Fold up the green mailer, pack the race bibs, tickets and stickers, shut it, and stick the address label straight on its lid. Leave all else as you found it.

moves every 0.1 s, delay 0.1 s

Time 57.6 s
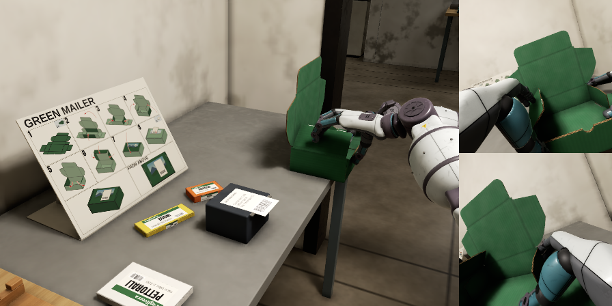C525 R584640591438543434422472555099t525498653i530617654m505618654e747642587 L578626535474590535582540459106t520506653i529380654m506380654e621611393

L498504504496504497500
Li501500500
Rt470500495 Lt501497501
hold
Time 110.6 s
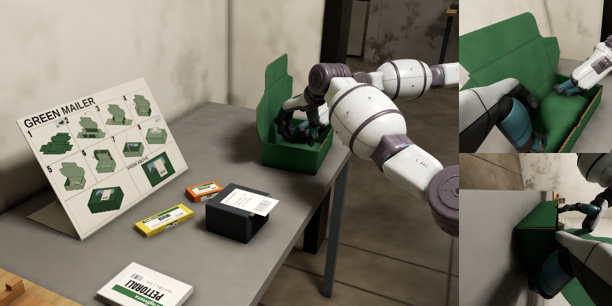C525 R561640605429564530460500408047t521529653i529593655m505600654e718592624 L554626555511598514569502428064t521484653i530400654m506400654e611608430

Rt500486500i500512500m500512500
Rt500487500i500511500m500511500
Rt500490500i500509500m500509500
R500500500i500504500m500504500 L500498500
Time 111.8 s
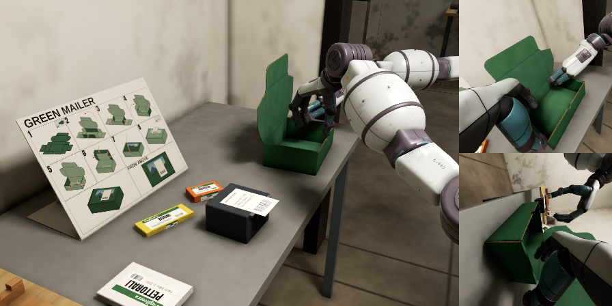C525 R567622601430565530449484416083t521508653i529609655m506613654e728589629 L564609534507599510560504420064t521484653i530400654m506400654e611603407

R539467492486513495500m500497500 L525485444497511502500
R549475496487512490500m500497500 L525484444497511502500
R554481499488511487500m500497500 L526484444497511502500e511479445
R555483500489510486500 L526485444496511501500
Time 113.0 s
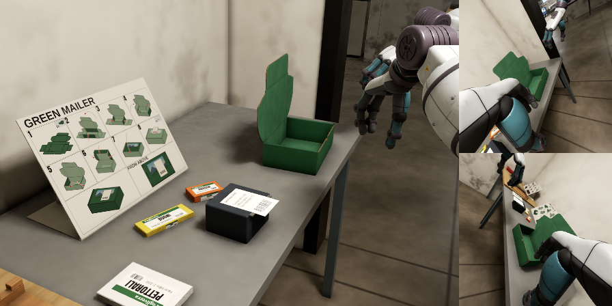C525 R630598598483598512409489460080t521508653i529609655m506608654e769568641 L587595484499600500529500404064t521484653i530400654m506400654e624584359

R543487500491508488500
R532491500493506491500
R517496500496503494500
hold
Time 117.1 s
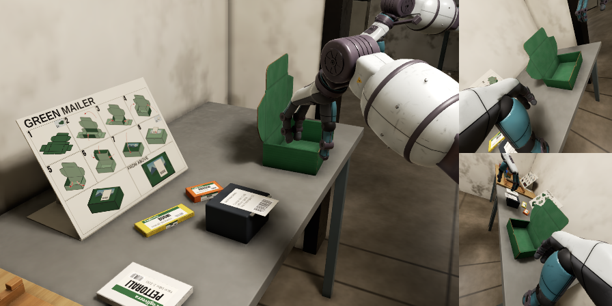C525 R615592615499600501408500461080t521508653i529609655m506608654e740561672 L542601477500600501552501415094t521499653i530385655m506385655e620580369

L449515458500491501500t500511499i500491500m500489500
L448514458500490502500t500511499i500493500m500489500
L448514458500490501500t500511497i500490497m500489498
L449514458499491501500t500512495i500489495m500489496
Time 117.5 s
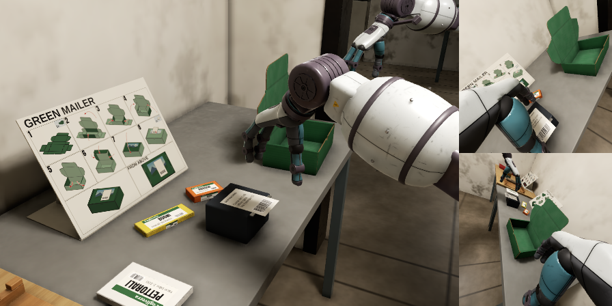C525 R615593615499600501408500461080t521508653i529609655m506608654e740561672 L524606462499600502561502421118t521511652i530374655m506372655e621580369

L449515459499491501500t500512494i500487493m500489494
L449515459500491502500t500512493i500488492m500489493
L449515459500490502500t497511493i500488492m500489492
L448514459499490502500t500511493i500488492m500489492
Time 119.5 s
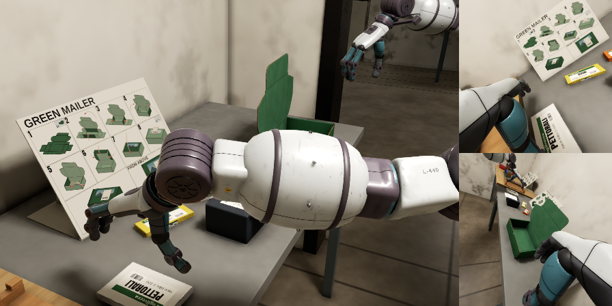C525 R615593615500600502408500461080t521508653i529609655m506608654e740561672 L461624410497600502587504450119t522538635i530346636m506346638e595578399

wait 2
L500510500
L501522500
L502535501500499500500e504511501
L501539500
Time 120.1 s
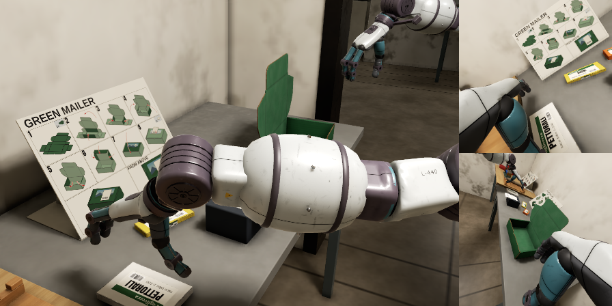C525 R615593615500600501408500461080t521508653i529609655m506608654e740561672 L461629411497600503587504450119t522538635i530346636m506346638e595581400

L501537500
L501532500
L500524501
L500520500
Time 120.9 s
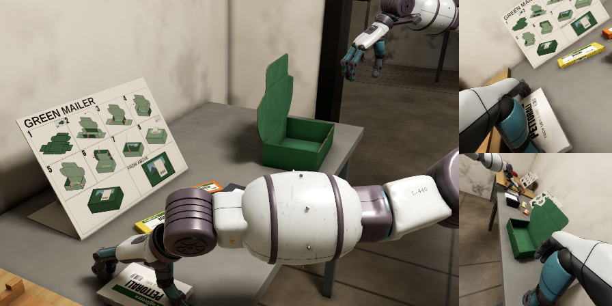C525 R615592615499600502408500461080t521508653i529609655m506608654e740561672 L461648411497600502587504451119t521538634i530346636m506346638e594585405

hold
L500504500500500501500
Lt500499501
hold
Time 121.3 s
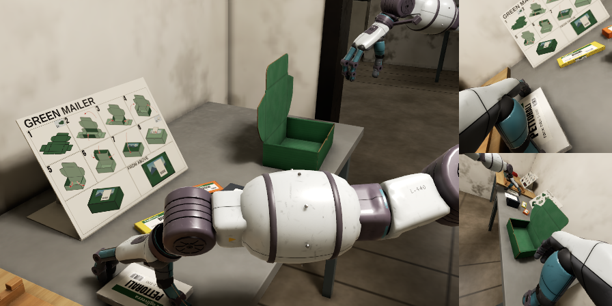C525 R615593615500600501408500461080t521508653i529609655m506608654e740561672 L461648411497600502587503451119t521538634i530346636m506346638e594585405

L500502500t500501500i500502502m500502502
L500497500t500501499i500505505m500505505
L500493500i500508507m500509507
L500493500i500510508m500511508
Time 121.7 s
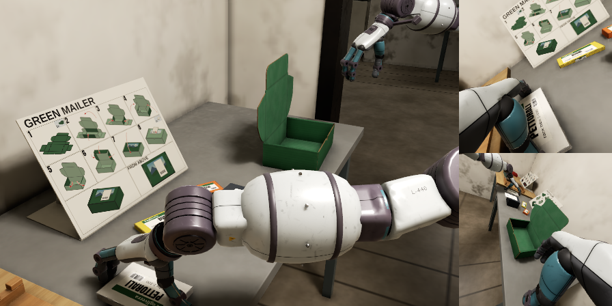C525 R615593615500600501408500461080t521508653i529609655m506608654e740561672 L461647410497600502587504451119t521539634i530350641m506351642e595586404

L500496500i500511508m500511508
Li500512508m500511508
Li500512507m500508505
Lt500499501i500501500m500500499
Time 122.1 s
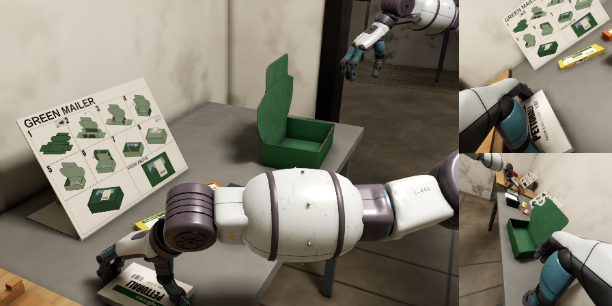C525 R615593615500600501408500461080t521508653i529609655m506608654e740561672 L461646411496600502587504451119t521539634i530363650m506363652e595585403

Lt500496503i500501499m500498497
Lt500493505i500502499m500499498
Lt500491507i499506502m500504501
Lt500496504i500502501m500502501
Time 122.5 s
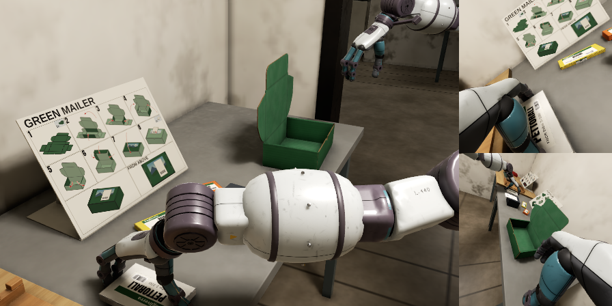C525 R615592615500600502408500461080t521508653i529609655m506608654e740561672 L461646410496600502587504451119t521535637i530364649m506363649e595585403

Lt501499502
hold
hold
Lt500499501
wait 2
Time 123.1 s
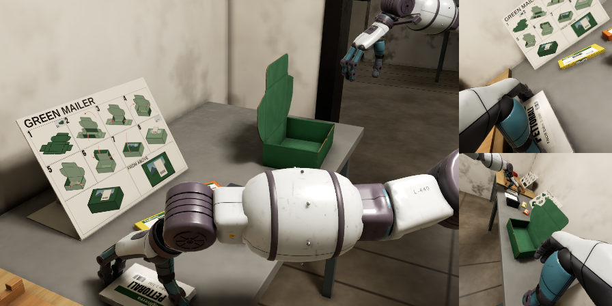C525 R615593615500600502408500461080t521508653i529609655m506608654e740561672 L461646410497600502587504451119t521536638i530364649m506363650e595585403

Lt500499500
hold
hold
hold
Li500502501
L500500499
hold
Li500503501
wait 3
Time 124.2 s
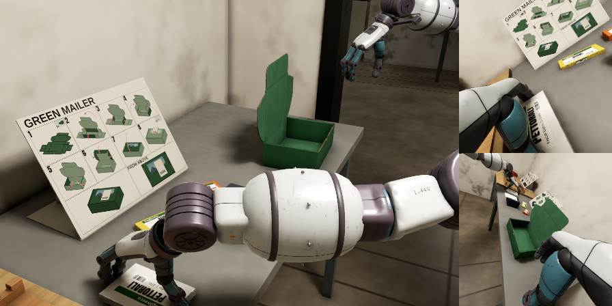C525 R615593615500600501408500461080t521508653i529609655m506608654e740561672 L461646410496600502587504451119t521536638i530365650m506364650e595585403

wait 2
L500495500
L500488500
L500475500
L502463501500501500500t500496502m500501500
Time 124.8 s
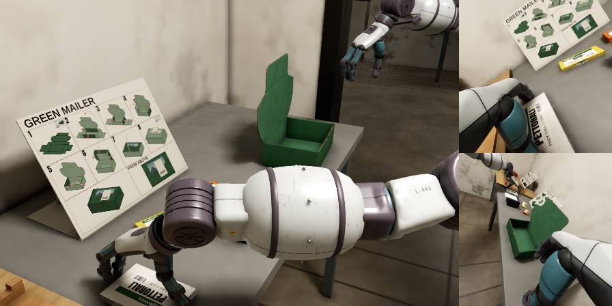C525 R615593615500600501408500461080t521508653i529609655m506608654e740561672 L461643410496600502587504451119t521535638i530367650m506364650e595585403

L508456508500503500500t500496503m500501501
L512464513500504500500t500501500i500497499m500500501
L509481509t500499501i500500501m500503503
Lt500496502i500504503
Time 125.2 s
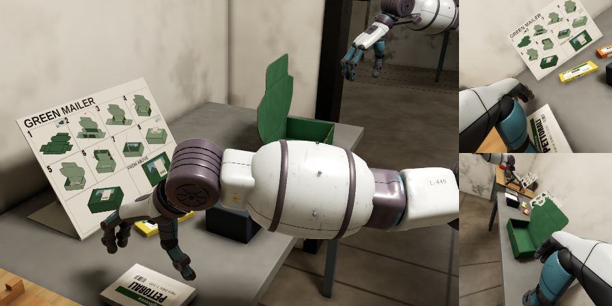C525 R615592615499600501408500461080t521508653i529609655m506608654e740561672 L465627414496600501585504448119t521534640i530365650m506364651e598583396

L499501500t500490506i500503502m500504503
L499501500500500500500i500504502m500505502
Lt500494504i500503502
Lt500495503
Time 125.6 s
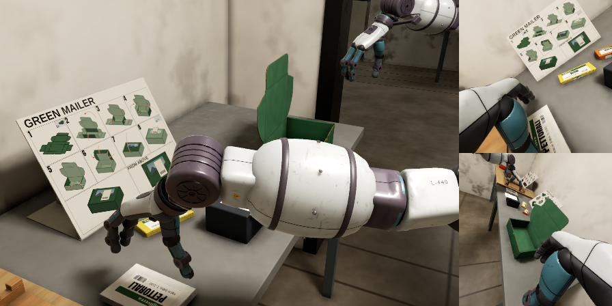C525 R615593615500600501408500461080t521508653i529609655m506608654e740561672 L464628414496600501585504448119t521524646i530369653m506369654e598583396

Lt500493504m500502500
L500500500t500493504
hold
Lt500495502
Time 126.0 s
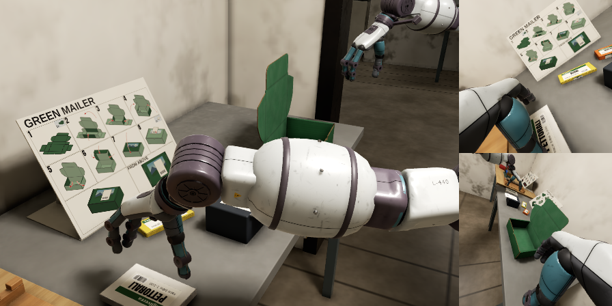C525 R615593615500600501408500461080t521508653i529609655m506608654e740561672 L465627414496600501585504448119t521517651i530374655m506372654e598583396

Lt500498501i500499500
L500502499500500499500t501504499i500494498m500495498
L500505497499500498500t500516492i500480490m500482490
L500509495498499497500t500525484i500471480m500472481
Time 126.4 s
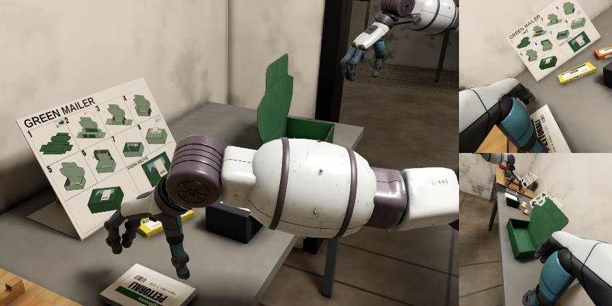C525 R615593615500600502408500461080t521508653i529609655m506608654e740561672 L465628413497600501585503448119t521520649i530367652m506366652e598582396

L500511494498499497500t499523482m500479484
L500512494498499496500t501513487i500485484m500488489
L500513493498499496500t502506493m500493494
L500513493498499496500t500502497
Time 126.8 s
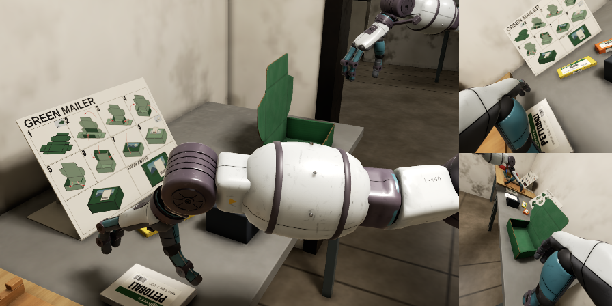C525 R615593615500600502408500461080t521508653i529609655m506608654e740561672 L465633410503600499586497449119t522542632i530343633m506344634e596581399

L500513493498499496500
L500510494498499497500
L500508495498500498500
L500505497498500498500
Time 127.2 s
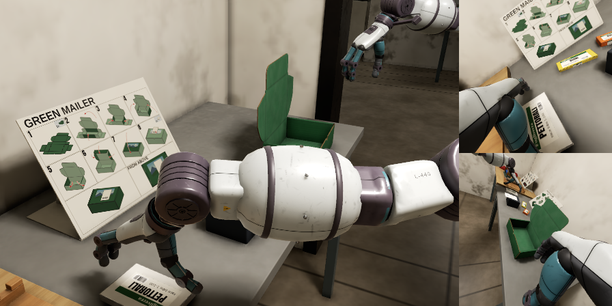C525 R615593615500600502408500461080t521508653i529609655m506608654e740561672 L465637408507600496586492450119t521543631i530342632m506341632e593580402

L500502499
hold
hold
L500500500
hold
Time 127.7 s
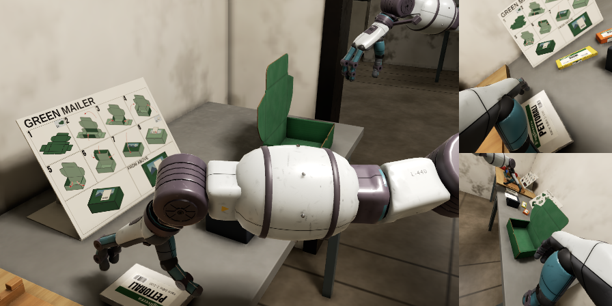C525 R615593615500600502408500461080t521508653i529609655m506608654e740561672 L465638407508600495586491450119t521543631i530342632m506341632e593579403

L500503500
L500510500
L501517500
L501520500
L500518499
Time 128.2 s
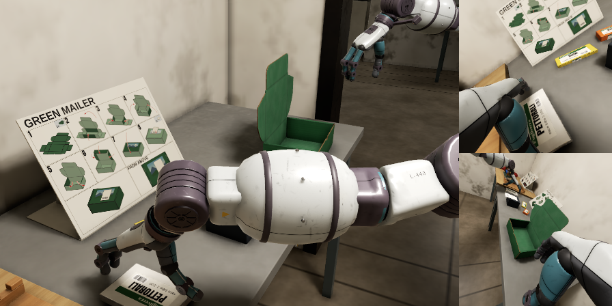C525 R615593615500600501408500461080t521508653i529609655m506608654e740561672 L465642408508600495586491450119t521543631i530342632m506341632e593581405

L500515500
L500510501
L501506500
hold
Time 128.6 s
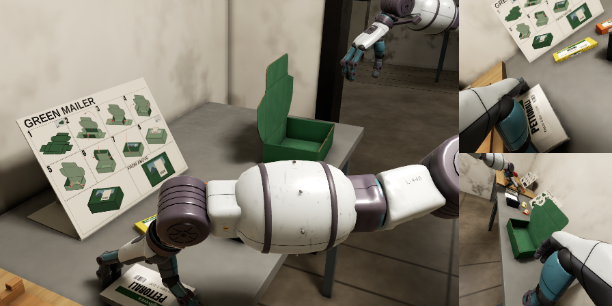C525 R615593615500600502408500461080t521508653i529609655m506608654e740561672 L465648408508600496586491450119t521543631i530342632m506340632e592582406

hold
hold
Lt500498502i500502502m500504503
Lt500495505i500506505m500507506
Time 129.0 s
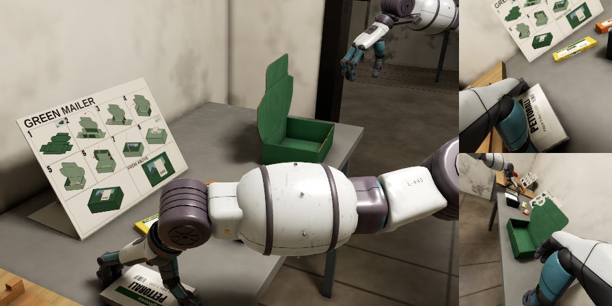C525 R615593615500600501408500461080t521508653i529609655m506608654e740561672 L466648407507600496586491450119t521543631i530342632m506339632e593583406

Lt500491509i500509508m500510509
Lt500489509i500510510m500513511
Lt500488508i500503503m500515511
Lt501490506i500496496m500517511
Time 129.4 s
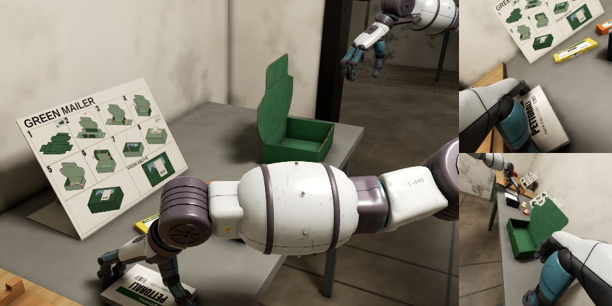C525 R615593616499600501408500461080t521508653i529609655m506608654e740561672 L465647408506600496586493450119t521532641i530350641m506344639e593583405

Lm500518511
Lm500519511
Lt500498501m500520510
Lt499498501m500521510
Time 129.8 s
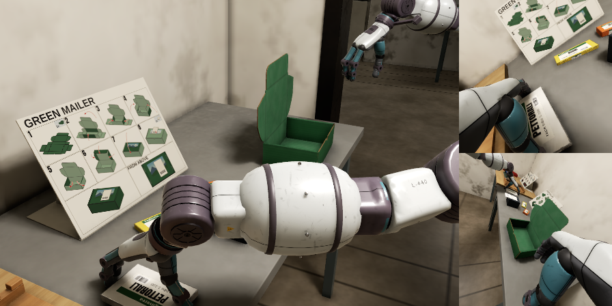C525 R615593616499600501408500461080t521508653i529609655m506608654e740561672 L465645408504600497586495450119t522525645i530345635m506349646e594583404

Lt499498501m500522508
Lt500497502m500523507
Lm500523506
Lt500499501m500510502
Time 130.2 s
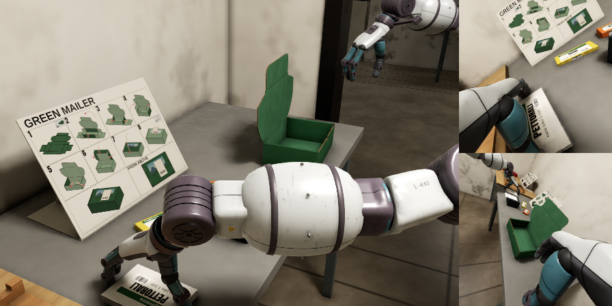C525 R615593616499600501408500461080t521508653i529609655m506608654e740561672 L465645408503600498586496450119t521522647i530345635m505354649e594584404

Lt500504497i500502501m500511502
Lt500501498i500505503m500512503
Lt500496500i500507504m500515504
Li500506504
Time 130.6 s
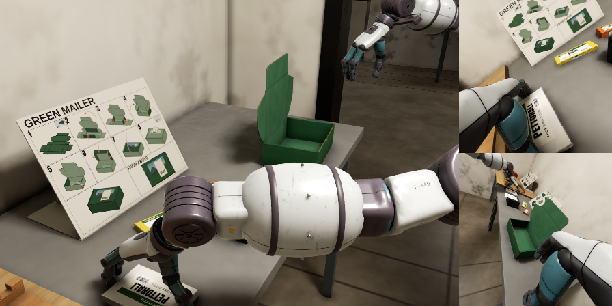C525 R615592616499600501408500461080t521508653i529609655m506608654e740561672 L465645408503600498586496450119t522523645i530349637m506354648e594584404

Lt500495502i500504502m500516505
hold
hold
Li500501501
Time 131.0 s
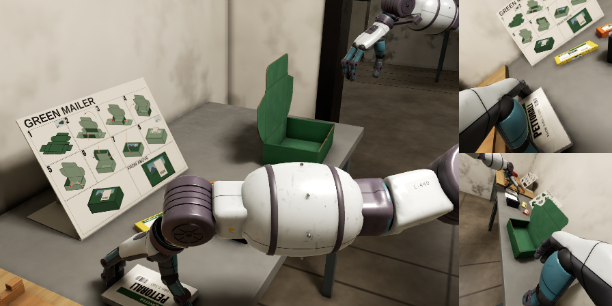C525 R615592616499600501408500461080t521508653i529609655m506608654e740561672 L465645408503600497586496450119t522521646i530353639m506354648e594584404

hold
Li500502501m500517505
Lt499496501i500502501
Lm500517506
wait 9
Lt501496502
hold
hold
Lt500495501m500517505
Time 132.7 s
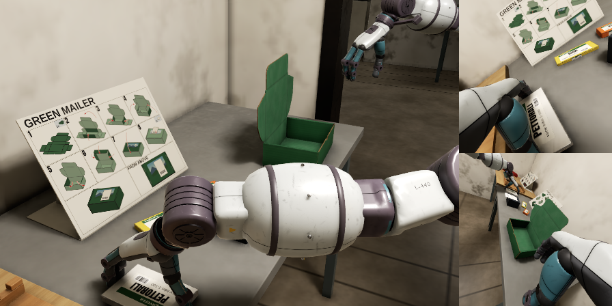C525 R615592616499600501408500461080t521508653i529609655m506608654e740561672 L465645408503600498586496450119t522521646i530354640m506354648e594584403

Lt499495501
Li500502501
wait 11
L501509499499500498500
L500506499501500501500
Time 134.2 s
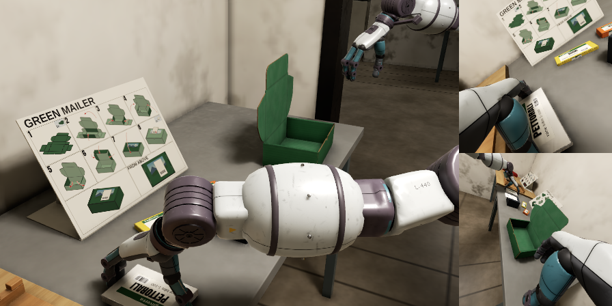C525 R615592616499600501408500461080t521508653i529609655m506608654e740561672 L464645408501600498586498450119t522521646i530354641m505355649e595585403

L500505499501500501500
L500503499t499493503
Lt499491503i500501501
hold
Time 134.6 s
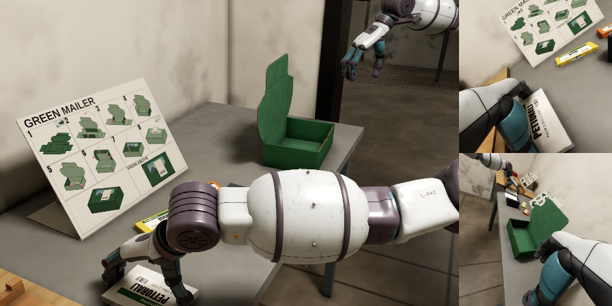C525 R615592615499600502408500461080t521508653i529609655m506608654e740561672 L464645408499600499586500449119t522524645i530356641m505358650e596586401

hold
hold
L501505500493499503500
L501506501488500506500
L502506501490500505500t499489504i500501501m500512503
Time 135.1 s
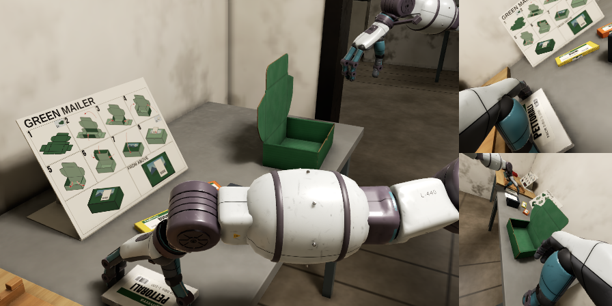C525 R615593615499600501408500461080t521508653i529609655m506608654e739561672 L464646408496600494587501450119t522523645i530356642m506358650e600588398

hold
hold
hold
L500504500
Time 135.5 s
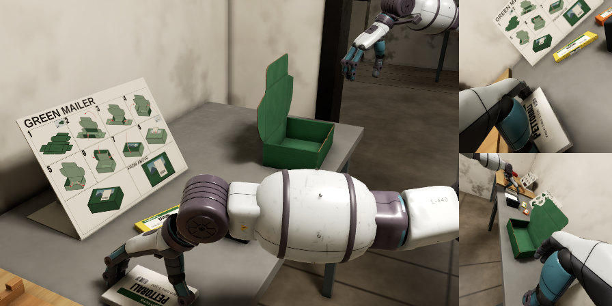C525 R615592615499600501408500461080t521508653i529609655m506608654e740561672 L464646408492599488586501450119t521523645i530356642m506358650e601589396

L500502500
L500500500
L500497499
L500494499
L500491500
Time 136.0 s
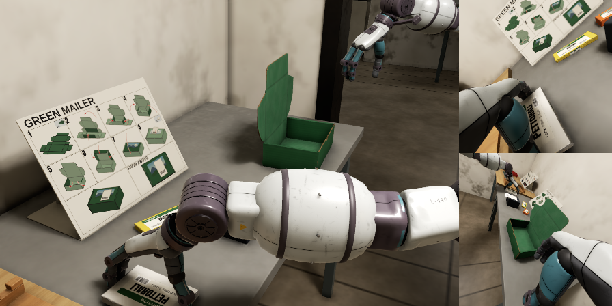C525 R615593615500600502408500461080t521508653i529609655m506608654e740561672 L464645407493599488586500450119t522523645i530356643m505358651e601589396

L500490501
L500491501t500488504m501510502
L500494500
hold
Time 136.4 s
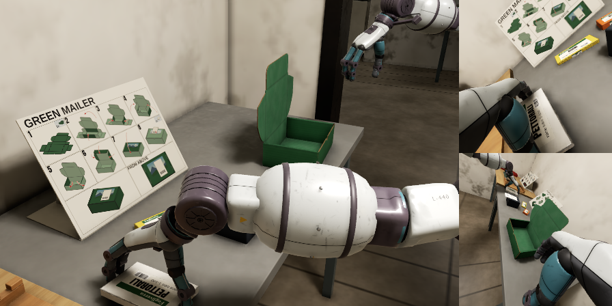C525 R615592615500600502408500461080t521508653i529609655m506608654e740561672 L464642408493599488587500450119t522523645i530356643m506358650e601588396

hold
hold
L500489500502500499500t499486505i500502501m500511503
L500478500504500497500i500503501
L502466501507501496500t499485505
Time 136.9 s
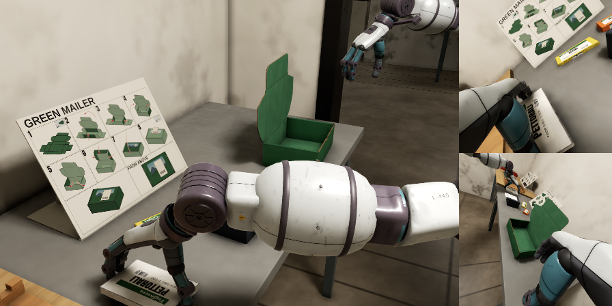C525 R615593615500600502408500461080t521508653i529609655m506608654e740561672 L464638408495599491586500450119t522523646i530356643m505358651e600586396

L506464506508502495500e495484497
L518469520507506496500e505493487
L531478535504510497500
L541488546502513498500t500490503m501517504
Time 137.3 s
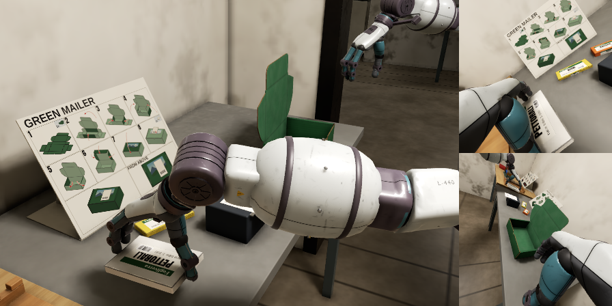C525 R615593615500600501408500461080t521508653i529609655m506608654e740561672 L471626416499600499582500443119t521512650i530359643m506367653e602583391

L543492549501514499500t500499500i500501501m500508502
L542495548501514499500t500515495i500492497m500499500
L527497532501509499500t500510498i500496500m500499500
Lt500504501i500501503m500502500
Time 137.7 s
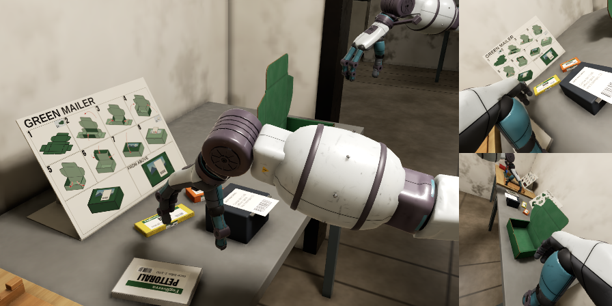C525 R615593615500600501408500461080t521508653i529609655m506608654e740561672 L486623433499600499571500430119t521520647i530354642m506371654e609587384

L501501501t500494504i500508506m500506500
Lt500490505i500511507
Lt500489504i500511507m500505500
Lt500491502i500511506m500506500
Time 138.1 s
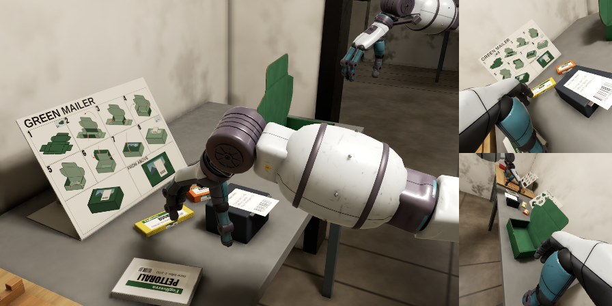C525 R615593615500600502408500461080t521508653i529609655m506608654e740561672 L487623434500600500571500430119t521512652i530364650m506377654e609588384

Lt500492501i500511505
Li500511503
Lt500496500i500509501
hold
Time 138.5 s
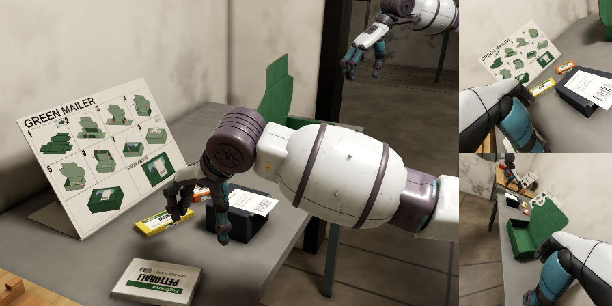C525 R615593615500600501408500461080t521508653i529609655m506608654e740561672 L487623434500600500571500430103t522504653i529378655m506382654e609588385

L499500499500497500500t500504500i500498500m500494501
L496501497500489500500t500509499i500493499m500491500
L493502494500479500500t500511498i500491499m500488500
L491502492500471500500t500509498i500492498m500491499
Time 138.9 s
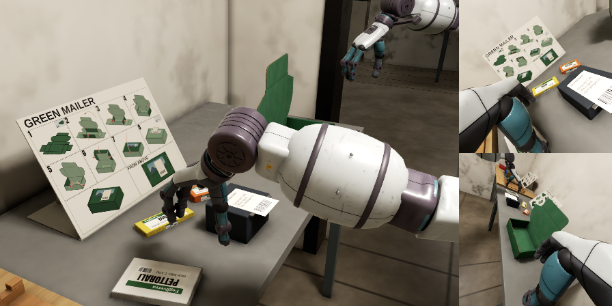C525 R615593615500600501408500461080t521508653i529609655m506608654e740561672 L485623432500600500581500441117t522510653i529373654m506373655e610588384

L489502491500466500500m500494499
L488503490500463501500
L488504491500463501500
L488504491500463501500
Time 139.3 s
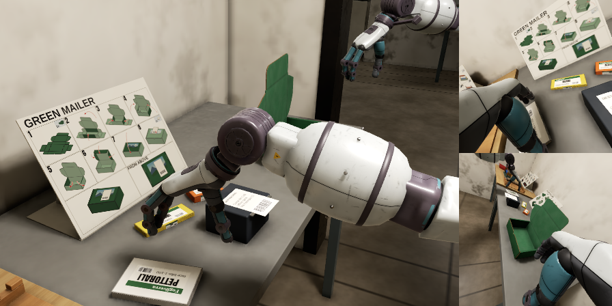C525 R615593615500600502408500461080t521508653i529609655m506608654e740561672 L481624428501600501599500487119t521516651i530368653m506368654e611589384

L487503491499463500500
L487503491499463500500
L487503491499463500500
L488503491499463500500
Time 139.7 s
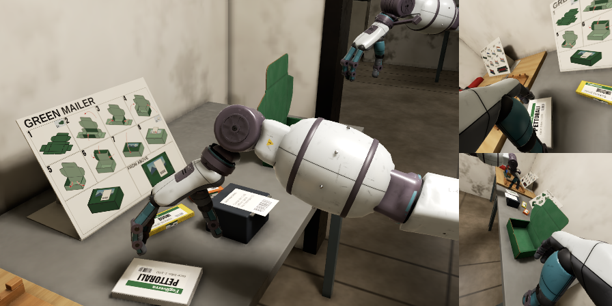C525 R615593615500600502408500461080t521508653i529609655m506608654e739561672 L475626424500600501593499538119t521516651i529368653m506367654e605592393

L488503491499463500500e478500534
L488504490498463500500e476496537
L487503490498463500500e474492542
L487503491499463500500
